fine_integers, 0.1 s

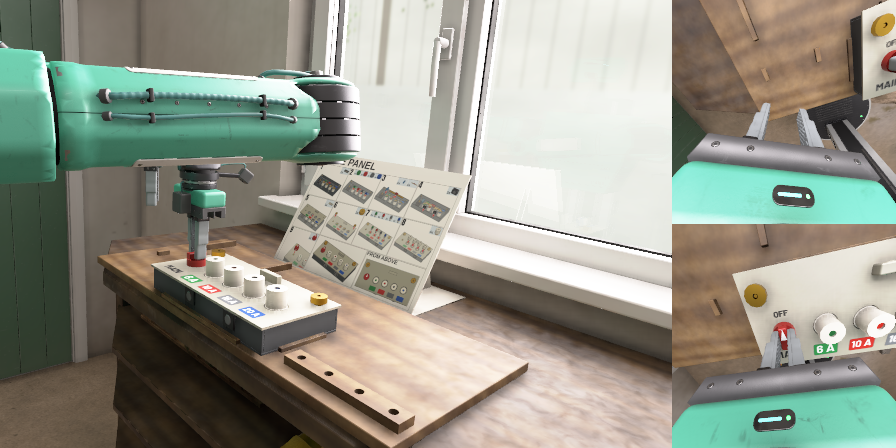R 518 57 872, -1 0 -100, -1 -100 0, 11. L 526 262 938, -1 0 -100, -50 -87 0, 40. Base. Camera 40 -778 1145, 69 69 -21, 71 -70 8
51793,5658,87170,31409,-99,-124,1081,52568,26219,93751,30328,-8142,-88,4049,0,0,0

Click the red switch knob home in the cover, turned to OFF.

51797,5654,86781,31413,-98,-145,0,52572,26240,93737,30331,-8142,-90,4049,-2,-1,-3
